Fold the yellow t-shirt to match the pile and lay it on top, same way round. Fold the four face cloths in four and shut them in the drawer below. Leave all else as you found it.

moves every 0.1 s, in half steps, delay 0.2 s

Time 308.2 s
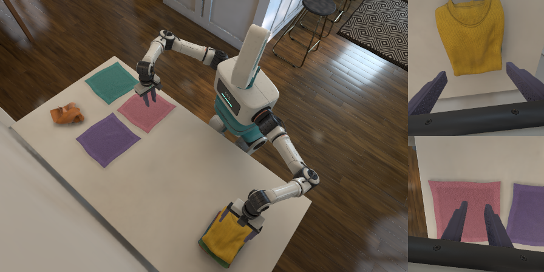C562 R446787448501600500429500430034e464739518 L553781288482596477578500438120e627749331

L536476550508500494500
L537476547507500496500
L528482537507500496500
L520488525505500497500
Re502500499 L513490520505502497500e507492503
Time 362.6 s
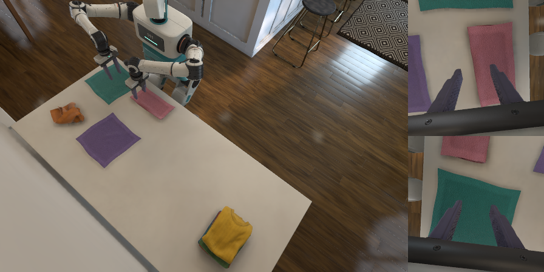C562 R381803510510599495438503421056e333744579 L422803477495599508562497578057e496723456

R439508553499500503500 L438508552498500504500
R447512546 L445514544
R455516540 L454516539
R462520533500500500500 L461520531
R464524529 L465524526
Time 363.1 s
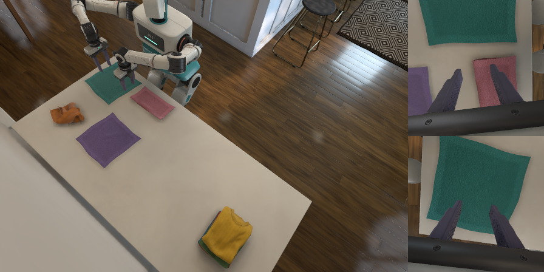C562 R365805525508599494438501422056e330749599 L405806492493600506562500578057e477722461

R468526527 L466524525
R469524526 L468524524
R471524525 L469524526
R472524524 L471524525
R483514514 L482516512
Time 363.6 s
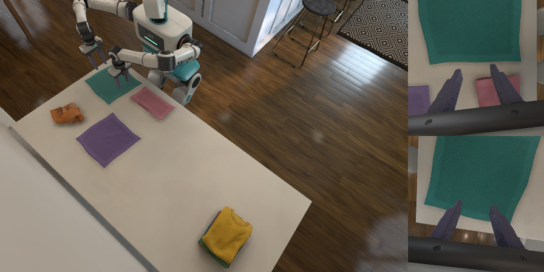C562 R355813534509599494438501421056e331753611 L395813500493600507562499578057e465725465

L495504503
R500500500 L500500500
hold
R499502503 L500502500
R502516506500504500500 L501516502501502502500e498502501
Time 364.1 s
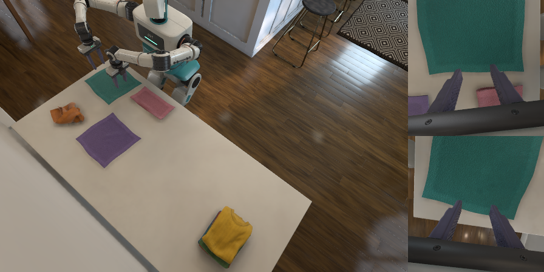C562 R353815536509599494438501422056e331754613 L392815502492599507562500578057e463726466

R504532509500508500500 L499530503501506502500
R505538511500508500500e503502515 L499536506500508500500
R505538511499508503500e502506513 L501538504500508500500
R505534511498508501500e503510515 L501536502500508500500
R504534509500508500500 L499534503500508500500
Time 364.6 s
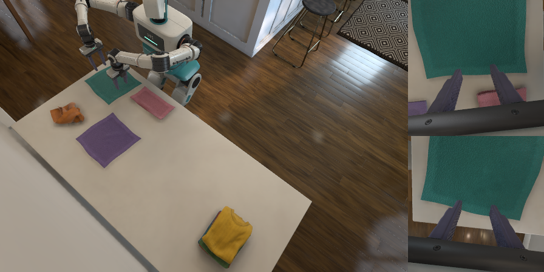C562 R353822538508599493434500425056e331756616 L392822503492599507566500576057e461730466

R500532507 L499532503
R502530503500502500500 L500530500
R502528503 L500526500
R501524502 L500524500
R498514501 L500514500
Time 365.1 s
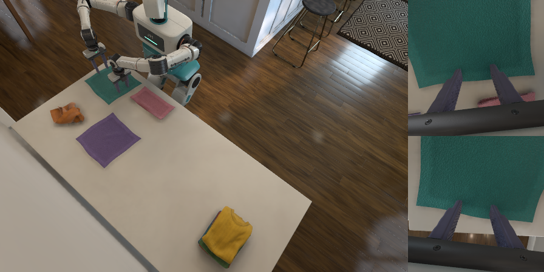C562 R354830540507600493430500428056e332758617 L392830503492599508569500573057e458734465

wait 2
L500500500
hold
R500502500 L500502500
hold
R500504500 L500504500
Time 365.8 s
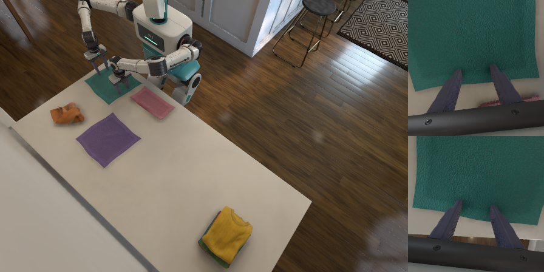C562 R354833540507600493431500428056e332759617 L392833503492599508569500573057e458735465

hold
R500504500 L500504500
L500504500500502500500
hold
R500504500 L500504500
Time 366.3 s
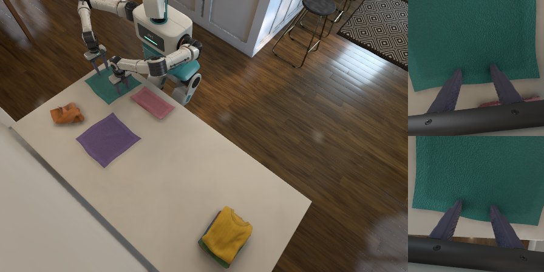C562 R354834540507600493431500428056e332759617 L392834503492599508569500573057e458735465

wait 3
R500506500500500500494 L500506500500500500494
hold
hold
R500504500
hold
R500506500
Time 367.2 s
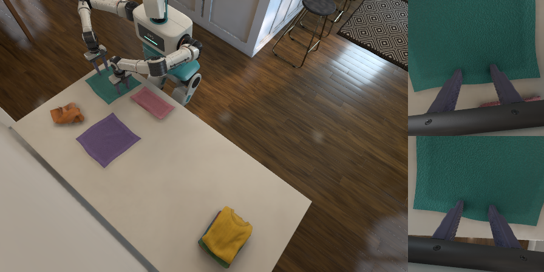C562 R354834540507600493430500428050e332759617 L392834503492599507569500572051e458735465

R500506500500500500495 L500504500500500500494
hold
R500504500500500500497 L500506500
hold
R500506500499500498497 L500506500500500500495
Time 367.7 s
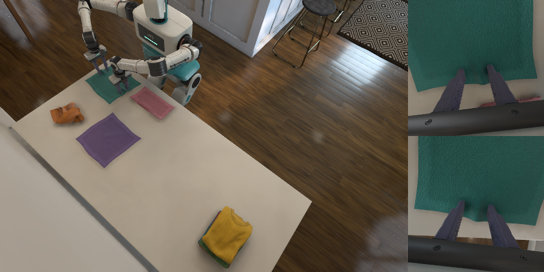C562 R354834540506600493430499428043e332759617 L392834503492599507569500572045e458735465

hold
R500506500502500499497 L500506500500500500497
hold
R501504502500500500497 L500504500500500500497
hold
